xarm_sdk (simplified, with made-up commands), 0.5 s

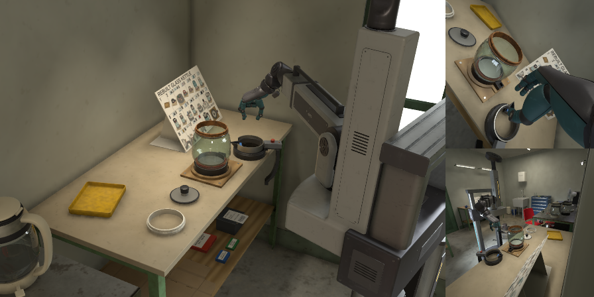R 624 -246 227, 7 -9 -99, 82 57 1, 39, tips 15 17 122, 24 73 123, 6 70 123, -8 32 78, -18 32 71. Base. Camera -489 1177 1041, 58 -66 -47, -74 -67 3
arm.set_servo_cartesian([623.8, -245.8, 226.6, 179.5, 6.3, 124.8])
arm.set_gripper_position(359)
arm.move_thumb(15.4, 17.3, 122.3)
arm.move_index(24.0, 72.9, 123.1)
arm.move_middle(6.3, 70.4, 123.2)
arm.move_ring(-8.5, 31.7, 78.3)
arm.move_little(-18.2, 32.2, 70.7)
base.move(0.0, 0.0, 0.0)

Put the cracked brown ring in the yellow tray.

arm.set_servo_cartesian([634.5, -136.5, 261.8, 179.7, 1.0, 121.6])
arm.set_gripper_position(212)
arm.move_thumb(15.5, 26.6, 121.9)
arm.move_index(24.0, 66.3, 123.1)
arm.move_middle(6.3, 65.9, 123.2)
arm.move_ring(-8.5, 31.7, 77.6)
arm.move_little(-17.9, 32.3, 70.7)
base.move(-0.1, 0.0, 0.0)
